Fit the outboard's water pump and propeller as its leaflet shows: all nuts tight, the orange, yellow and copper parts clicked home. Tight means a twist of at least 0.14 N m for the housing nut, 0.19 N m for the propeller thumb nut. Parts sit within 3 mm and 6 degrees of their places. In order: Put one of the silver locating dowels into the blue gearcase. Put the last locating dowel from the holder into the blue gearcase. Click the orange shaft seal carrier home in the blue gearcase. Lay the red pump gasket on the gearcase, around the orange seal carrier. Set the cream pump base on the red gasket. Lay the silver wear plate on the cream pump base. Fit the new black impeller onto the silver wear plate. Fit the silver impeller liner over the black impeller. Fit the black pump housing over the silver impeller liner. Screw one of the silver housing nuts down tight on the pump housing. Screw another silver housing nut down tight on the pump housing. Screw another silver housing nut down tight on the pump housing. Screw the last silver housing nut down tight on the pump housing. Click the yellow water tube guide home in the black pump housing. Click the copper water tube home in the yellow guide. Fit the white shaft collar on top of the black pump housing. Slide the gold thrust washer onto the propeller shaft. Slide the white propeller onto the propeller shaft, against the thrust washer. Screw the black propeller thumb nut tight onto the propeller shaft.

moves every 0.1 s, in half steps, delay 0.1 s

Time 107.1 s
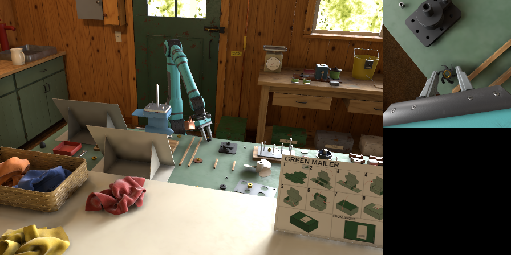C523 R534729734532590470432500426041

R460418486498504495500
R443408481496506494500
R432400476497508492500
R430396475497506492500
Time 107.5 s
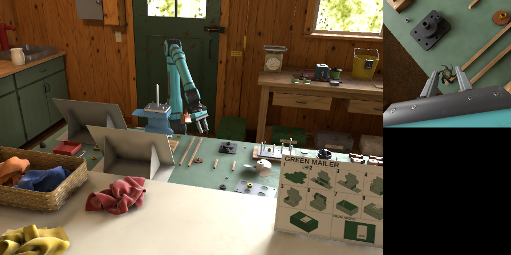C523 R524713730535588468430502429041

R431396473498506495500
R433396474497504497500
R435394475
R435394475496502498500
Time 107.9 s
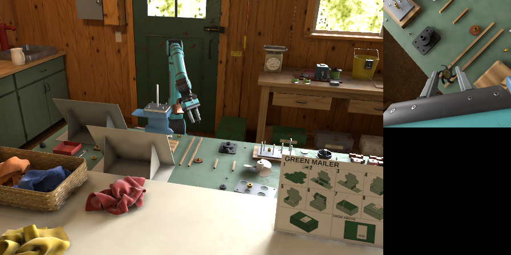C523 R511693726537587466428503430041

R436392476
R438392477497498501500
R440390477498496505500
R441390476499494508500
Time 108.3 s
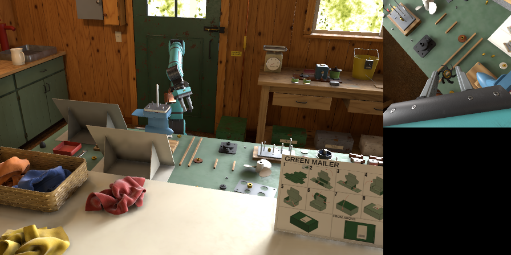C523 R500673721536586465429502430041

R444388477498490510500
R446388478499488513500
R445386480498486514500
R441390480501488513500
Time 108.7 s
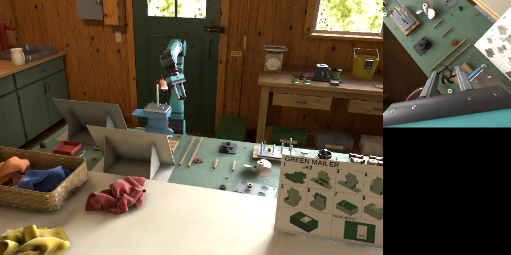C523 R489652717532589467434496425041

R436396482501490512500
R426404484501494507500
R420420488503498503500
R418436492503502499500
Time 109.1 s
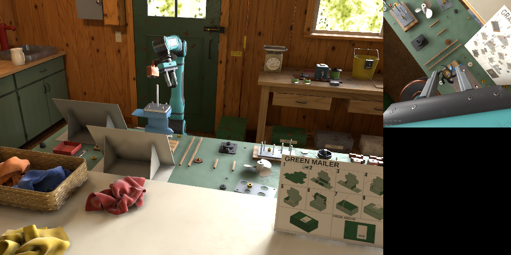C523 R475634714529591469438493422041

R424458494504506495500
R431472497503508493500
R442486498503510493500
R455490502502508495500
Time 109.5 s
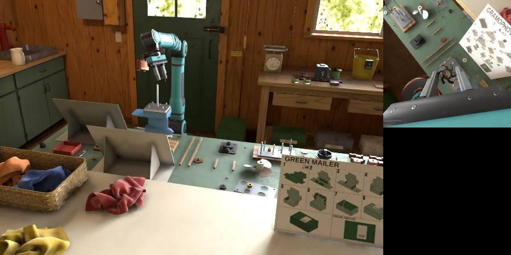C523 R462628713531590470435498424041

R471498502502506496500
R483502503
R495508502501502498500
R499508502
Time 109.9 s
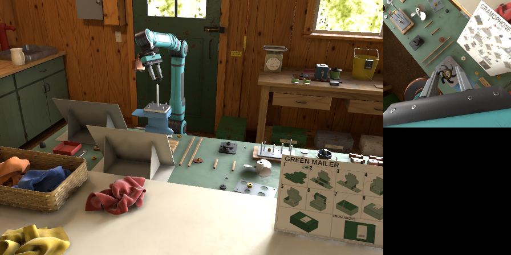C523 R458629713532590470432500426041

R501508503
R501508503
hold
hold
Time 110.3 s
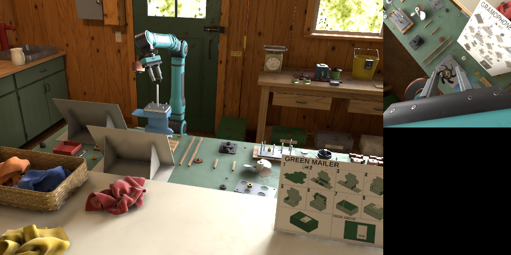C523 R458631713532590470432500426041

hold
R501504503
R501512503
R501518503
R501520503
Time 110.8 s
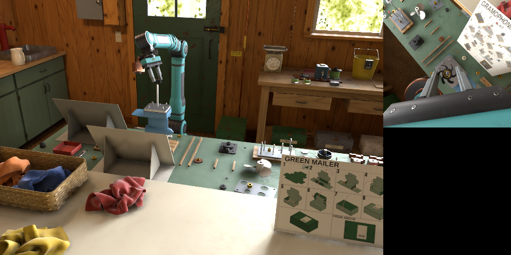C523 R458632713532590470432500426041

R501518503
R501518503
R501528503
R501544503
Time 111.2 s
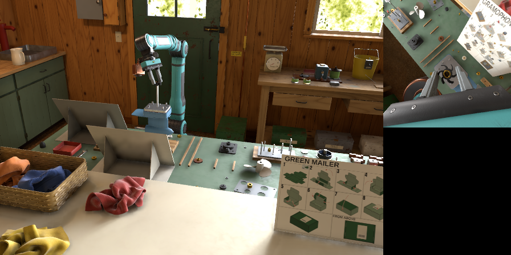C523 R458636713532590470432500426043

R501554503
R501562503
R501568503
R501570503
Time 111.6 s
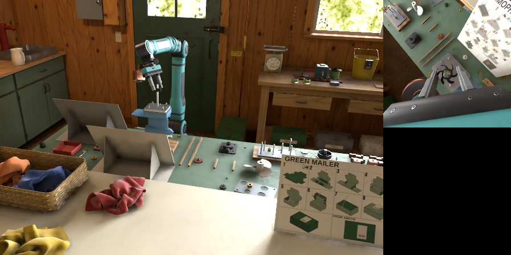C523 R458647713533590470432500426045

R501570503
R501566503
R501556503
R501546503
